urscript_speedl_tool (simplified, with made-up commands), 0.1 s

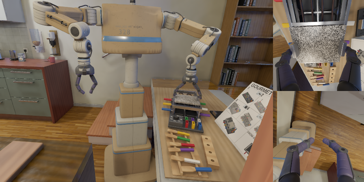R -261 287 736, 0 100 0, -97 0 -26, 23, tips 0 -20 146, 0 20 146. L 340 357 873, 0 100 0, 97 0 -26, 126, tips 0 80 142, 0 -81 142. Base. Camera 515, 1 35 94, 100 -3 0

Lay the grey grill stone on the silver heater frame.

right: speedl(in_tool([0.000, 0.000, 0.000, 0.00, 0.00, 0.00]), a=5)
right: rq_move(208)
right: set_thumb([0.000, 0.000, 0.000])
right: set_index([0.000, 0.000, 0.000])
left: speedl(in_tool([-0.003, 0.008, 0.031, 0.00, 0.00, 0.00]), a=5)
left: rq_move(0)
left: set_thumb([0.000, 0.000, 0.000])
left: set_index([0.000, 0.000, 0.000])
set_base([0.000, 0.000, 0.00])
